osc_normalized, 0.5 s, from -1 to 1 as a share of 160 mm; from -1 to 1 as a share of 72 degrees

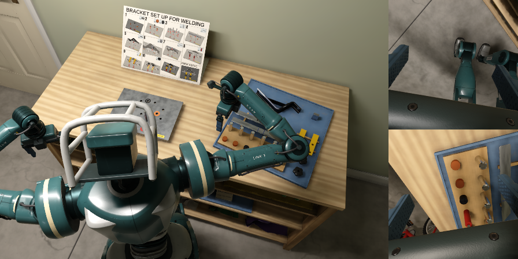R 277 -407 188, 0 0 -100, 71 -71 0, 110. L 347 270 156, 0 0 -100, 0 -100 0, 110. Base. Camera -363 -70 1200, 52 -17 -84, -29 -96 1

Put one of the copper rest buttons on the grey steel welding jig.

[-0.004, -0.011, -0.119, 0.000, 0.000, 0.000, -0.27, 0.000, 0.000, 0.000, 0.000, 0.000, 0.000, -1.00, 0.000, 0.000, 0.000]
